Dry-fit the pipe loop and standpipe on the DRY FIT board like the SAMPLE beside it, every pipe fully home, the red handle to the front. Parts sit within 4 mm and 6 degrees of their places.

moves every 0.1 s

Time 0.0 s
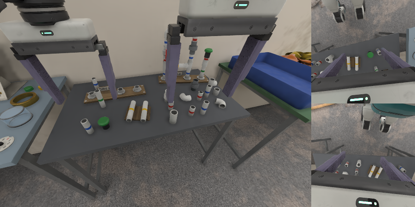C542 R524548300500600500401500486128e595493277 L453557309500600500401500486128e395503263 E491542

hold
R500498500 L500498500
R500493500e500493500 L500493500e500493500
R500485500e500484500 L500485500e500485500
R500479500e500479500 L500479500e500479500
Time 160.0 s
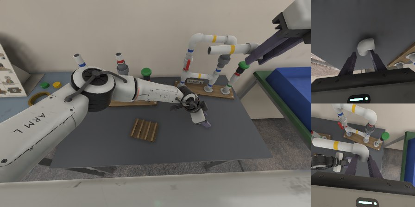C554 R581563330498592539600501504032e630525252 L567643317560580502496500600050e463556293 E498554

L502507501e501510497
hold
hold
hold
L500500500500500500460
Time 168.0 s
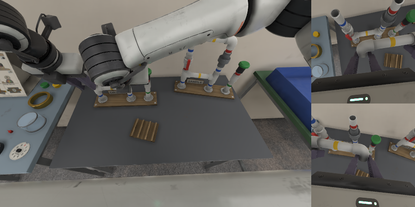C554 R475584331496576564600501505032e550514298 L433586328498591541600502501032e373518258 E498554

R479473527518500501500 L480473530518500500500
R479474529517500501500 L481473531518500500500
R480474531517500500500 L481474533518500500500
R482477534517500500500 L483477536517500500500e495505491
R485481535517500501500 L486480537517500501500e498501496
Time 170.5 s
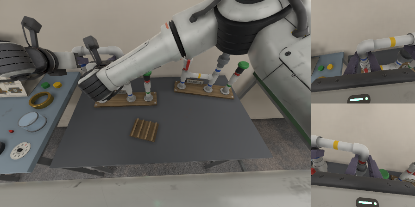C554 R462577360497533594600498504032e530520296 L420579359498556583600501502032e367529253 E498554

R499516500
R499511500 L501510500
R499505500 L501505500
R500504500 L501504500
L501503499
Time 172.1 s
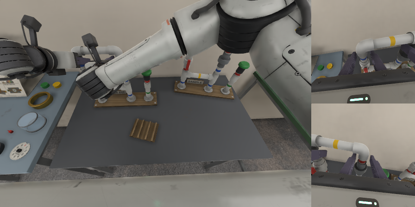C554 R463577359498536593600497504050e531519295 L420580357499558581600501501050e367528252 E498554

hold
R500499499 L500498498
R501496491 L500493491
R502493480 L500487482
R505490470 L499482472
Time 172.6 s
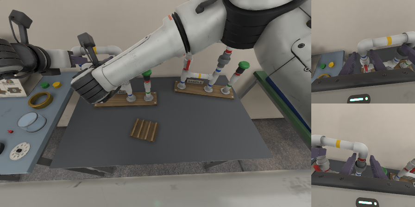C554 R463575352497537593600497504050e532517295 L420575352499558581600501501050e366528248 E498554

R509489464 L495481466
R518491463e508484497 L486485464
R525495466 L478492464
R526497473 L477497469
R522499480 L480500477
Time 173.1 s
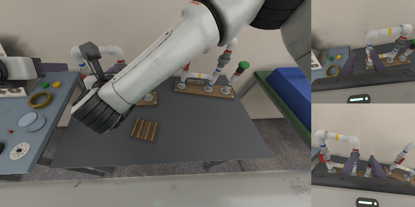C554 R474571335497536593600497504050e537510294 L411570333499558581600501501050e360537226 E498554

R513500490 L488500488
R504500497
hold
hold
hold
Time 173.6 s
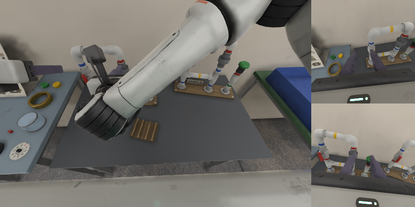C554 R476571333498536593600497504050e538509294 L409570331499558581600501501050e360540221 E498554

hold
hold
hold
hold
hold
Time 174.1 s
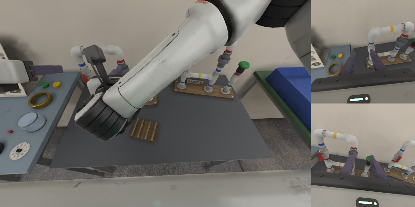C554 R476571333498536593600497504050e538509294 L409570331499558581600501501050e360540221 E498554

done
